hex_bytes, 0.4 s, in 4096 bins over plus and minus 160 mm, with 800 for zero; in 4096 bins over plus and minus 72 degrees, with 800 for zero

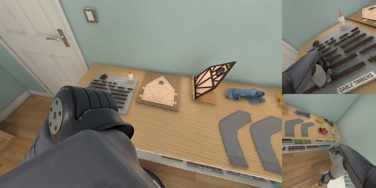R 505 243 -317, 0 100 0, 82 0 58, 96, tips 15 -12 123, 21 106 124, 4 106 125, -13 107 122, -28 104 102. L -309 636 493, 20 98 1, -20 6 -98, 1, tips 17 -34 106, 18 -57 108, 6 -44 68, -10 -41 61, -21 -40 55. Base. Head 55 50. Camera 652, 0 77 64, 100 0 0

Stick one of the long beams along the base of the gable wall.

800800800800800800000800800800800800800800800800800800800800800800B0B73F750772838822FFC800800800800800800800800800800800800800800800800800800800800
